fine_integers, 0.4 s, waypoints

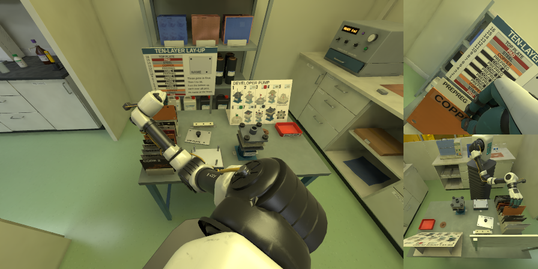R 613 -424 264, 29 -32 -90, 67 -60 43, 0, tips 16 41 124, 21 52 126, 3 51 124, -12 51 120, -28 49 109. Base. Head -52 46. Camera 43 -68 706, 43 -55 -72, -78 -62 0
61346,-42352,26446,24819,10928,1980,0,1591,4146,12371,2070,5203,12569,327,5127,12427,-1198,5137,12040,-2825,4906,10936,0,0,0,-9016,7987

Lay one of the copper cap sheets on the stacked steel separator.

57132,-41860,28446,21946,10013,2953,0,2033,7690,10332,1907,2999,11457,447,4287,11979,-1185,4972,11983,-2788,4964,10891,-9,-7,4,-9010,7985
